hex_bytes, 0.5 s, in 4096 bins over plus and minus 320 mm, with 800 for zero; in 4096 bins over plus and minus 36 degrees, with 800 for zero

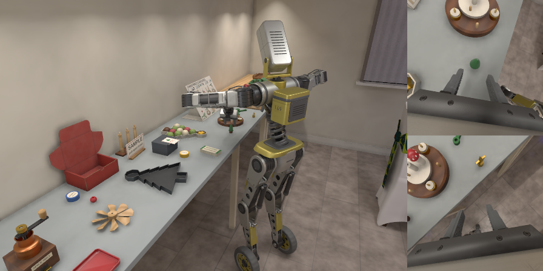R 448 653 1917, -20 93 31, 84 0 54, 50. L 175 683 1725, 15 85 51, 96 0 -29, 53. Base. Camera 774, 0 41 91, 100 1 0

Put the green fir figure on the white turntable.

7FD7FE8008008008008B88027FF95A800800800848800800800
